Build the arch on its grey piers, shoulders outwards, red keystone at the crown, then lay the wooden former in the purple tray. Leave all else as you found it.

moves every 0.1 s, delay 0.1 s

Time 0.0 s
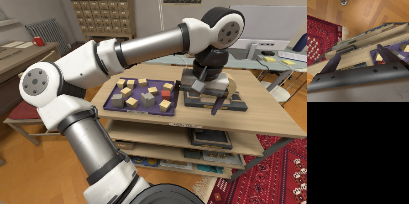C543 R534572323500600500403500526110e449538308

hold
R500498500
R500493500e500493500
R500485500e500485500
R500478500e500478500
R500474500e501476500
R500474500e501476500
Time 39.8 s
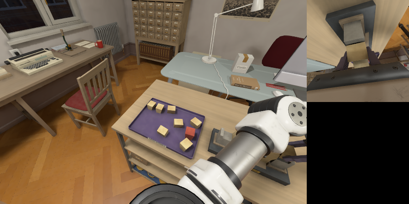C543 R635625310450582526453500412050e577557302

R501509500
R501506499
R501504500
hold
hold
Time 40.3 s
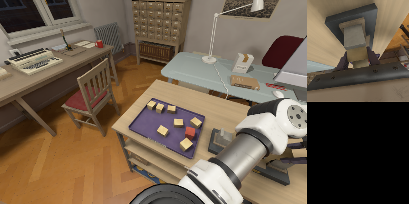C543 R635628310450582527453500412050e578558301

R500500500
hold
hold
hold
R500500500500500500513
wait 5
R501489500
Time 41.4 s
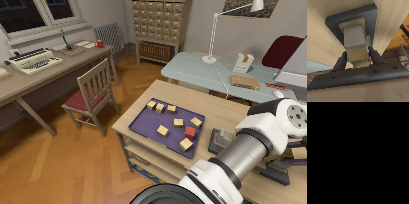C543 R635627310449582527453500412063e577558302

R501476500
R493461504498497498500
R482455509496493497500
R472456515494488495500
R466464517492484494500
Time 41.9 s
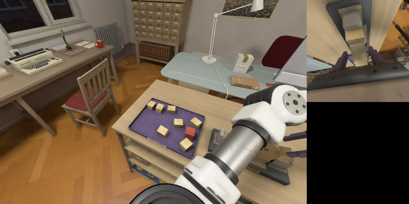C543 R630610313451585519461498408063e569547307

R460474519492482493500
R454482520493481493500
R449493521494481494500
R447502521495481495500
R447511520496482495500e438501528
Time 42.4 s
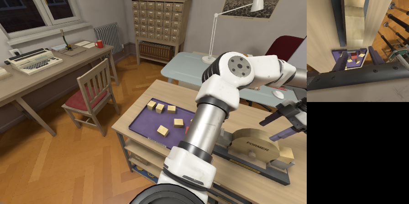C543 R606602323460591495491490401063e541538323

R448515519497482496500e438512527
R449518518498482497500e440516523
R449520518499482499500e443511515
R449522518500482500500
R449523518500481501500
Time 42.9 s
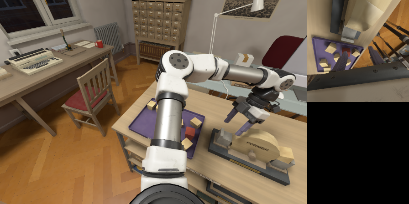C543 R580612333468593481521488403063e511543333

R449524517500481502500
R449524516500482503500e455514502
R449523516500482505500e456521502
R448523516500482506500
R447522516499482508500
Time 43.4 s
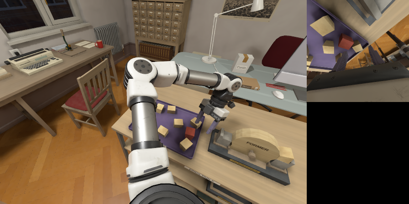C543 R554624341471591471552490415063e488549333

R447520515499482509500
R447517514498482510500
R446515512497483511500
R445513511496486510500
R447510510496489509500
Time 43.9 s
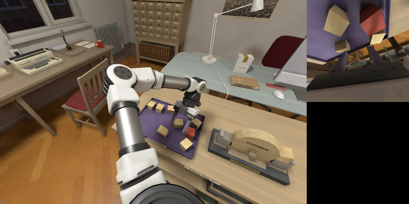C543 R527632348466584458576498435063e474552330

R458509508498493505500
R471508505499497503500
R485506502
R495502501
hold
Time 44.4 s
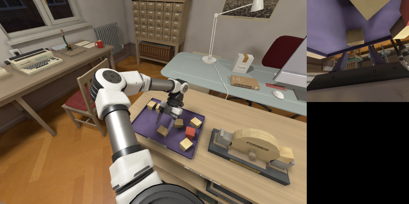C543 R514636350465581453580500440063e468553328

hold
R501511500
R501523501500501500500
R501530501
R501527501
R500520500
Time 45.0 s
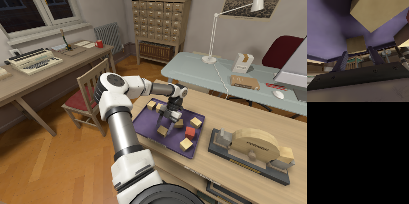C543 R514645351464581454579500439063e470559330

R500512500
R500505500
R500502500
hold
R500500500500500500475
hold
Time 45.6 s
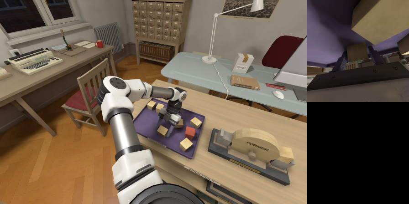C543 R514649351464581454579500439063e470561330

hold
hold
hold
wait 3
R501489500
R504477499
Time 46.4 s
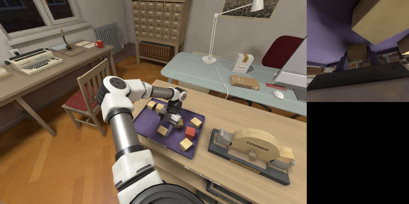C543 R514649351464581454579500439050e470560330

R515466495
R526461491500502500500
R537462489501506499500
R542466487502510498500
R545470486503514497500
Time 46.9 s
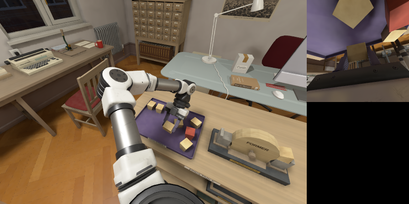C543 R526632347463582457576500435050e476550330

R546472486503517497500
R547473486503518497500
R547474486502518497500
R547474486502518496500
R547475486502518496500
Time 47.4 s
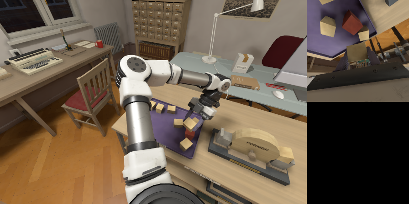C543 R549618340457586473553501415050e492544332

R547475486502518496500
R548476485502518495500
R549477484501518495500
R550478484501518495500
R550479484501518496500
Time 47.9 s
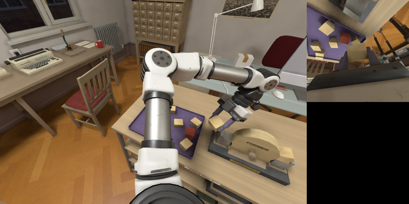C543 R573605332458590490524500403050e511540331

R551482483501518495500
R552485482500518495500
R553489481500518495500
R554493481500518495500e544501487
R554498480500518495500
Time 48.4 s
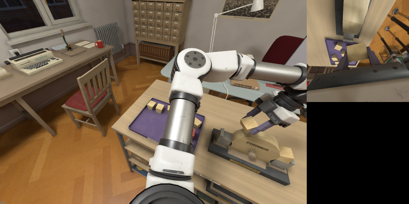C543 R597598324463593502496500400050e529540328

R553503480499518495500
R553509480499518495500
R552515481499518495500
R549521481499517496500
R538527486499513497500
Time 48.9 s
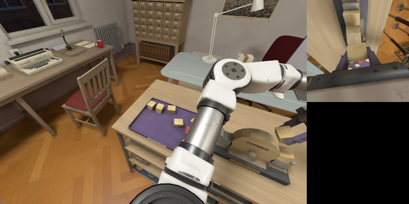C543 R626601313474596511462500407050e555546319

R526532491499508498500
R511528498
R501519501500501499500
R497508502
R498502501
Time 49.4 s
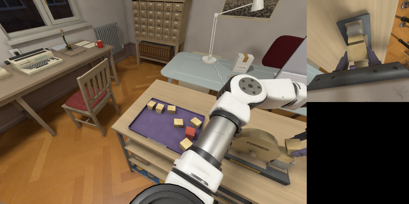C543 R635613310477597512453500412050e560552317

hold
hold
R499505501
R498510502
R497512503
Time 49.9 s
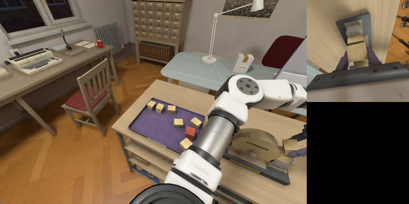C543 R635616311477597513453500412050e559553318

R498510502
R498506501
R499504500500499500513
hold
R500502500499500500500
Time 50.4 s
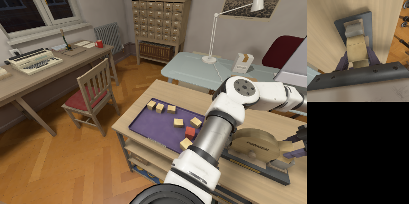C543 R634619311477597512454500411050e559555319

hold
hold
hold
hold
hold
R499488501
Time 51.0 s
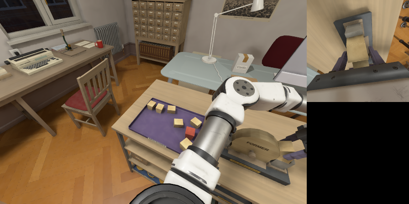C543 R634619311477597512453500412063e559555319

R495475503
R482465510500501499500
R468465518499504499500
R459469524498509497500
R455475526496514494503
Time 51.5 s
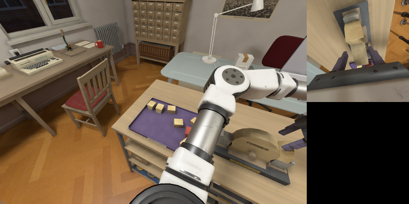C543 R623604317480597512448500415063e546546324

R453483526494517493500
R452489527494517493500
R452498527493518494500
R452505527493518494500
R452512527492518494500
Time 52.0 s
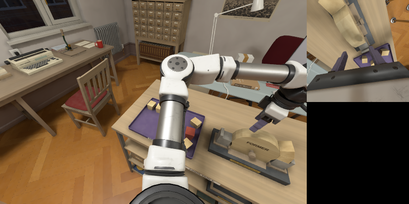C543 R599600331496600506425500434066e512547334

R453517526492518494500
R454521525491518495500
R454523525491518496500
R455525524491518497500
R455527524491518497500
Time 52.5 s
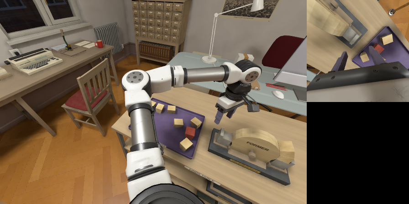C543 R578609343504600492409500458066e489559336

R455528523491518497500
R455528523491518498500
R456528523491518499500
R456529523491518499500
R456529523491517500500
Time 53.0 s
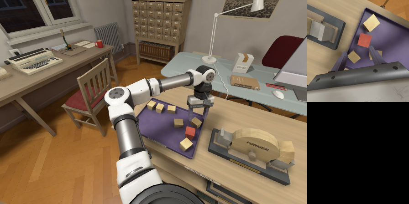C543 R555623355503597475401500488066e472573333

R458529522493515500500
R467525518496510500500e492496497
R478519512e494493497
R489510506500501501500e497494499
hold
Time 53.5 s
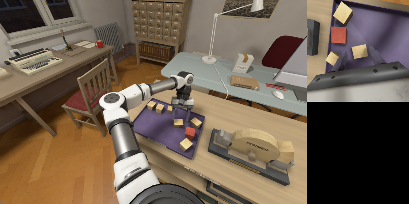C543 R538636363498594466400500506066e467578331

R500500501
hold
hold
R500511500
R500521500
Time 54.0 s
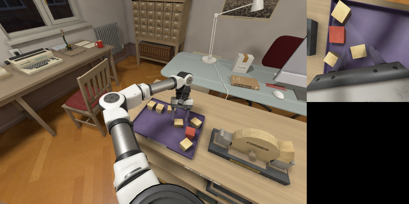C543 R538637364498594466400500506066e467578331

R501527500
R501525500
R500519500
R500512500
R500505500
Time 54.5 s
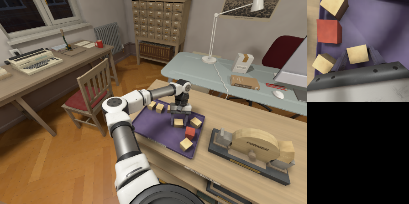C543 R538648364498594466400500506066e467583331

R500502500
hold
R500500500500500500472
hold
hold
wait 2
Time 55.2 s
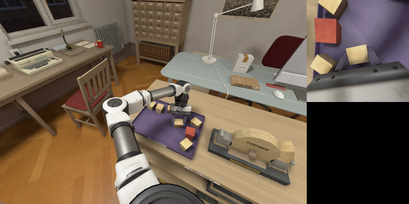C543 R538648364498594466400500506050e467583331

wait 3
R500491500
R500480500
R502464500500499500500
R505453499501497500500
R515448496504493500500
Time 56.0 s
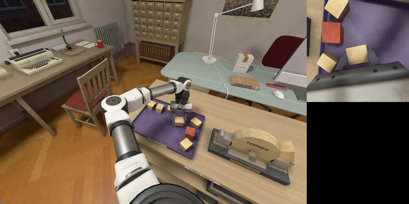C543 R539639363498594466400500505050e467577331

R525450492507489500500
R537458488509485500500
R545466485510484500500
R549472482510483501500
R550475481510483502500
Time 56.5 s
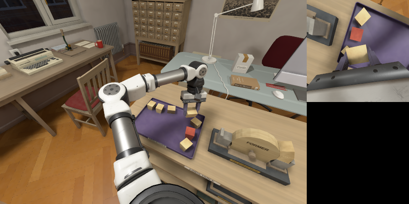C543 R555617358503598480401500483050e473564332

R550477480510483503500
R549478479509483503500
R548478478509483503500
R548478477509483504500
R548479476509483505500
